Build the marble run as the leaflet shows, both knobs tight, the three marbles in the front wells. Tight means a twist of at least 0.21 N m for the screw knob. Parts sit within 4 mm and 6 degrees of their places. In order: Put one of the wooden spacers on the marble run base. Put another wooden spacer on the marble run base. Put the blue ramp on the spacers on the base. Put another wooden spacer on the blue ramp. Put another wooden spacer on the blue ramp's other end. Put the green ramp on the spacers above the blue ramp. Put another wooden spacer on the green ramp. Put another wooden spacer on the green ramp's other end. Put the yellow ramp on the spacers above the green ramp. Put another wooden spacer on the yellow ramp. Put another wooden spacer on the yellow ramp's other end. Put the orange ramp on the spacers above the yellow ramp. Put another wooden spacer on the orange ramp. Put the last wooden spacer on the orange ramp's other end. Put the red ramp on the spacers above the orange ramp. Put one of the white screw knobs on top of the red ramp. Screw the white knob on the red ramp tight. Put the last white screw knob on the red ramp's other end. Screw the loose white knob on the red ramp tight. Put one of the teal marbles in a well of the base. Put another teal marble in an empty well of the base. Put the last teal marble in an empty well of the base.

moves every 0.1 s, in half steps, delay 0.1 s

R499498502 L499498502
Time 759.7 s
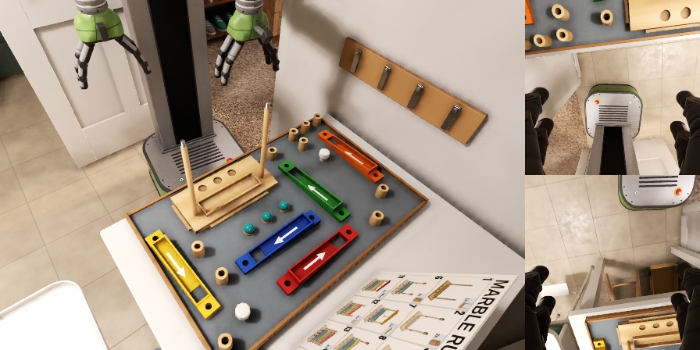C549 R417613426500600500587500550126t518426647i518574647m482574647r482426647e400567499 L498613436500600500413500450126t518574647i518426647m482426647r482574647e490566511

hold
Re501516496 Le501498498
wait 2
R501498502
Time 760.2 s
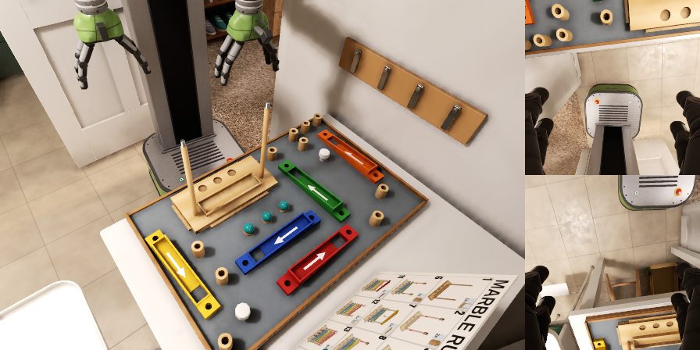C549 R417613426500600500587500550126t518426647i518574647m482574647r482426647e400569499 L498613436500600500413500450126t518574647i518426647m482426647r482574647e490566511

hold
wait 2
B502499501
B508496502
B516492504
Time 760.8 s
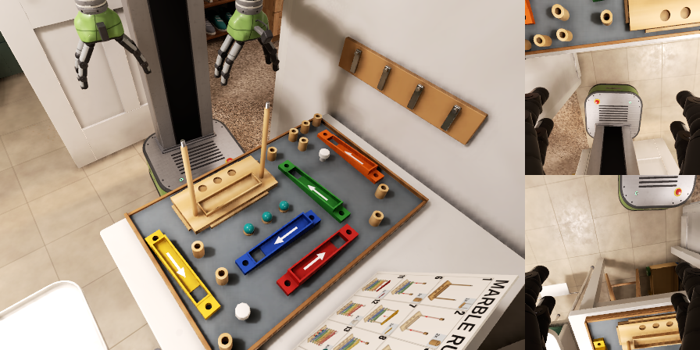C549 R418613426500600500587500550126t518426647i518574647m482574647r482426647e400569498 L498613436500600500413500450126t518574647i518426647m482426647r482574647e490566511

B524487506
B531483507
L500504492 B538480509
B544478511
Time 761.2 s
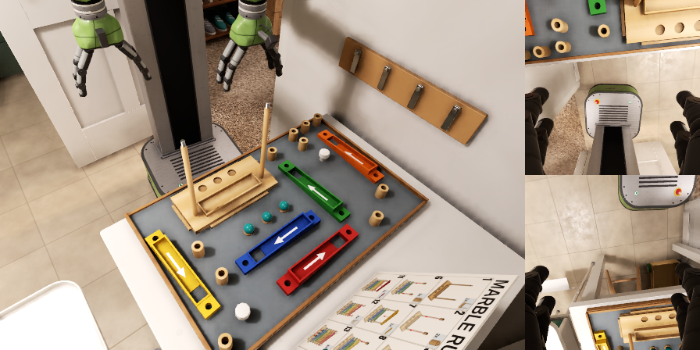C549 R420613416500600500586500551126t518426647i518574647m482574647r482426647e401569487 L500613427500600500414500448126t518574647i518426647m482426647r482574647e490566501

B549476512
B552474512
B554472513
B556471514
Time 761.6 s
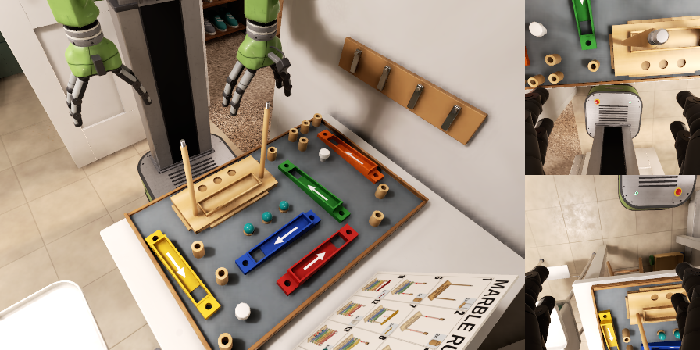C549 R426613391500600500584500554126t518426647i518574647m482574647r482426647e404569463 L505613405500600500416500446126t518574647i518426647m482426647r482574647e493566480

B557471514
B556472513
B553473513
B550475512
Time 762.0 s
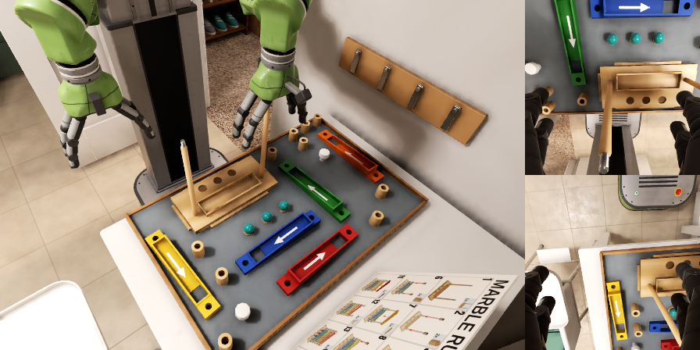C549 R433613363500600500582500558126t518426647i518574647m482574647r482426647e409569434 L513613381500600500418500442126t518574647i518426647m482426647r482574647e497566455

B546476511
B540479510
B534482509
B528486507
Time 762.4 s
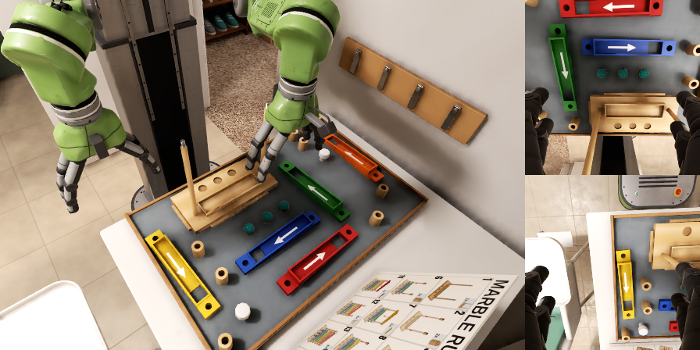C549 R441613341500600500580500561126t518426647i518574647m482574647r482426647e414569411 L519613361500600500420500439126t518574647i518426647m482426647r482574647e501566435

B520490505
B512494503
hold
hold
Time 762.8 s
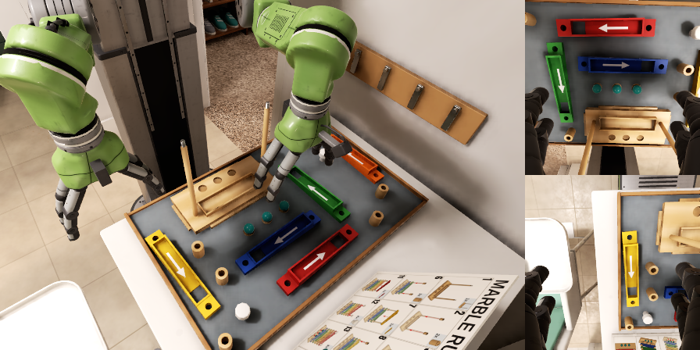C549 R445613330500600500579500562126t518426647i518574647m482574647r482426647e417569401 L523613351500600500421500438126t518574647i518426647m482426647r482574647e504566426

hold
hold
hold
hold
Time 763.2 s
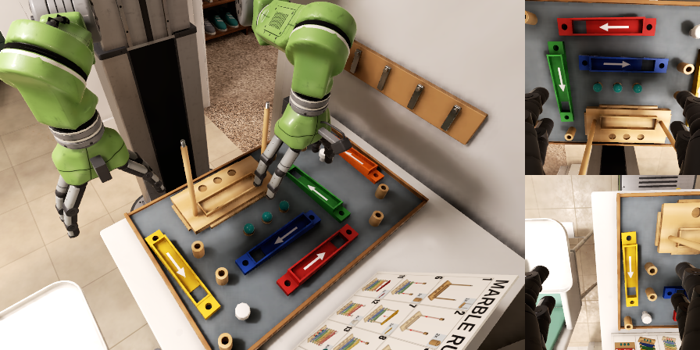C549 R444613332500600500579500562126t518426647i518574647m482574647r482426647e417569400 L523613353500600500421500438126t518574647i518426647m482426647r482574647e504566425

hold
hold
hold
R501500504499498502500 L502498507t500499500i500501500m500501500r500499500
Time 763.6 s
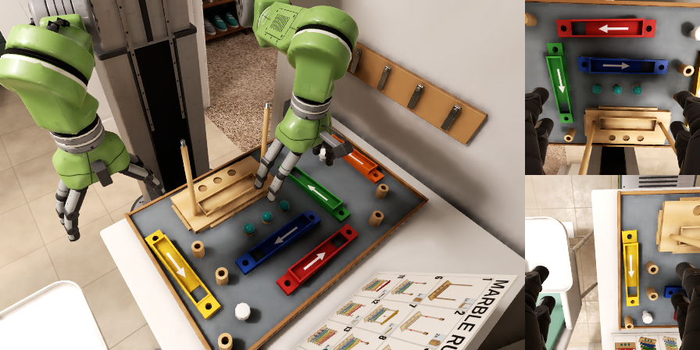C549 R445613330500600500579500562126t518426647i518574647m482574647r482426647e417569400 L523613352500600500422500438126t518574647i518426647m482426647r482574647e504566425

R512512501500492508500t500506500i500494500m500494500r500506500 L518504509500498492500t500494500i500506500m500506500r500494500
R526528497499482518500t500512500i500489500m500489500r500511500 L539512511502494484500t500488500i500512500m500512500r500488500
R543542495498472529500t500511500i500489500m500489500r500511500 L562520517505490476500t500489500i500512500m500512500r500488500
R547550503496464536500t500509499i500489499m500489499r500511499 L582522525505488468500t500491500i500511500m500511500r500489500
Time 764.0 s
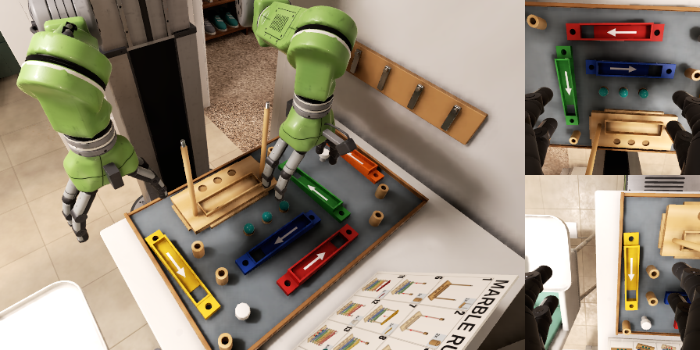C549 R447616330493600500574505567119t518432647i518568647m482568647r482432647e418570398 L527614353506600501423505437119t518568647i518433647m482433647r482568647e504567426

R519554530491466539500t500506500i500489500m500489500r500511500 L602522535506488458500t500494500i500511500m500511500r500489500
R479554559484476535500t500505500i500489500m500489500r500511500 L619516544508488450500t500495500i500511500m500511500r500489500
R439542578486490519500t500506500i500488500m500488500r500512500 L622506553507490444500t500495500i500511500m500511500r500489500
R416530586491502504500t500507500i500489500m500489500r500511500 L622494555508492442500t500493500i500511500m500511500r500489500
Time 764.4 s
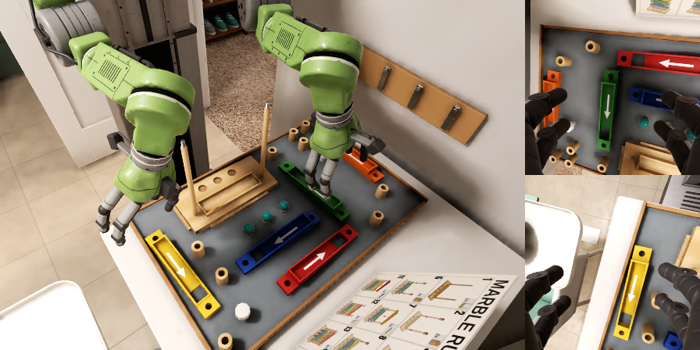C549 R450628335467594489552528581095t518442647i518554647m482554647r482446647e418575398 L550619360533594508434529431094t518557647i518447647m482447647r482553647e505570428

R412522592496508493500t500508500i500489500m500489500r500511500 L620480552508494440500t500492500i500511500m500511500r500489500
R419520596499512487500t500508500i500488500m500488500r500512500 L619468550510498436500t500491500i500512500m500512500r500488500
R437526601505512483500t500508500i500488500m500488500r500512500e421474590 L616454545513504433500t500491500i500512500m500512500r500488500e498510514
R456536606510512480500t500509500i500490500m500490500r500510500 L611440540514510429500t500491500i500510500m500510500r500490500
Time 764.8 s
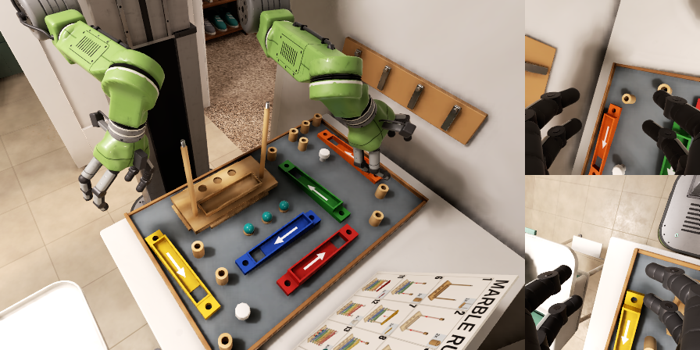C549 R432633355469594487556530577073t518452647i518540647m482540647r482460647e399572418 L577615371569571515456558431072t518548647i518460647m482460647r482540647e505574433

R474550607514510479500t500509500i500495500m500495500r500505500 L602420529515520423500t500492500i500505500m500505500r500495500
R490562601517506478500t500511500i500496500m500496500r500504500 L585404515520528420500t500490500i500504500m500503500r500496500
R499566587516504480500t500503500i500494499m500494499r500506499 L560390494524536422500t500497500i500506499m500506499r500494499
R501560571515504483500t500513497i500478494m500478494r500522494 L535386472527544425500t500486497i500522494m500523494r500478494
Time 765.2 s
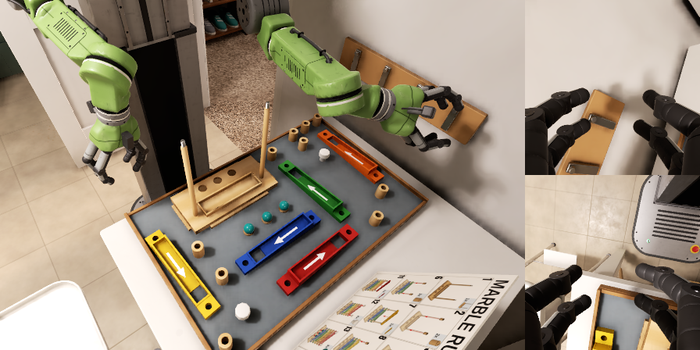C549 R426644377483598497565514575052t518463647i518532647m482532647r482468647e384565432 L600597377597523510486581443052t518537647i518469647m482468647r482531647e505577439

R502548552512504487500t500504500i500500499m500500499r500500499 L505394454534550431500t500496500i500500499m500501500r500500499
R500534535508502492500t500509499i500494499m500494499r500506499e494496507 L481408441540552439500t500490498i500507498m500507498r500493498e487522540
R499516518t500498502i500511503m500511503r500489503 L462424435544552448500t500502501i500489503m500488503r500511503
R500504506501500498500t500498501 L449440438548550453500
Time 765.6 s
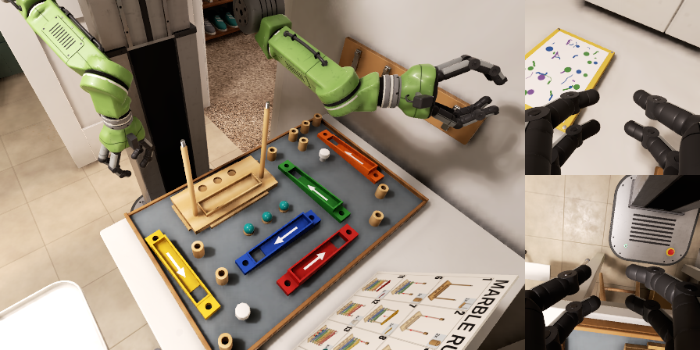C549 R427655389492600506568501574035t518472646i518523645m482523645r482477645e379563434 L603574367594476476514592465035t518528646i518478645m482478645r482522645e503581447

L440458446553544461500
Rt500499500 L440478456555536468500m500497500
L449492473549528474500
L460504487540518482500
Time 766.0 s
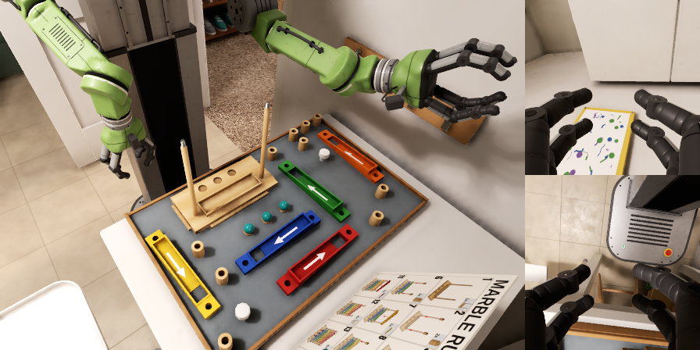C549 R427656390493600506568500574043t518470647i518529647m482529647r482471647e379563434 L591564354572469438534594493043t518530647i518471647m482470647r482529647e499582454

L467508493537514487500
L462518496541514489500
L452538507553514488500
L442562521565514489500
